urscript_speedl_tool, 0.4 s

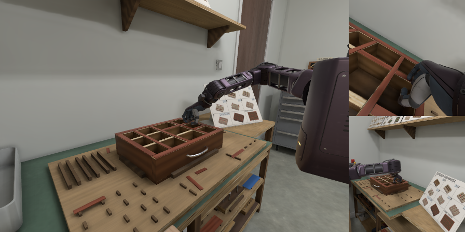R 69 223 714, -19 97 -16, -66 -1 75, 13, tips 14 21 91, 15 57 90, 6 36 62, -8 34 55, -18 32 50. Base. Camera 322, 0 25 97, 100 0 0

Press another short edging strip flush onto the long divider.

speedl(in_tool([0.016, 0.000, -0.061, 0.00, 0.00, 0.00]), a=5)
rq_move(214)
set_thumb([0.000, 0.000, 0.000])
set_index([0.000, 0.000, 0.000])
set_middle([0.000, 0.000, 0.000])
set_ring([0.000, 0.000, 0.000])
set_little([0.000, 0.000, 0.000])
set_base([0.000, 0.000, 0.000])
